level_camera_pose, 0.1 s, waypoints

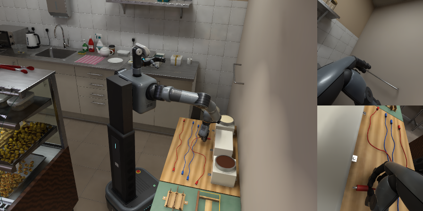R 419 1221 1621, 26 92 30, -60 40 -69, 0, tips 17 36 108, 24 53 109, 6 45 67, -13 42 59. L 45 811 2214, 85 23 -47, -52 43 -74, 96, tips 17 13 122, 29 -106 123, 6 -107 125, -18 -107 121. Base. Camera 1254, 2 49 87, 100 -3 0
R605805655526592530440540431000t500500500i500500500m500500500r500500500 L511703803585523453448543426096t500500500i500500500m500500500r500500500 B500500500

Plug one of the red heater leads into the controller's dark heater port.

R608805654525592531439540432000t501504498i500496498r500500499 L511703804
